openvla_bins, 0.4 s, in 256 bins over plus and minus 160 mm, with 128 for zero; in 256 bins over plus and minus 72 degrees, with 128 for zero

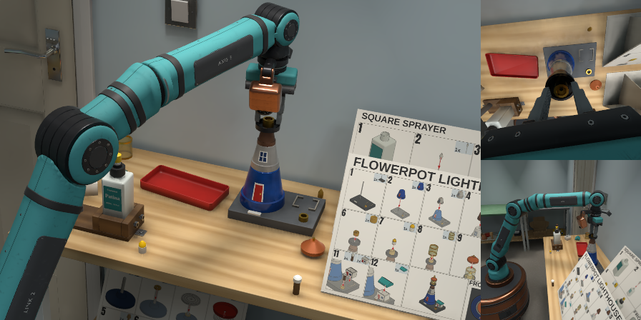R 65 -100 1852, -5 87 49, 98 13 -13, 38. Camera 1069, 5 -87 -49

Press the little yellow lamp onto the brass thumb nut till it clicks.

129 116 121 128 128 128 89
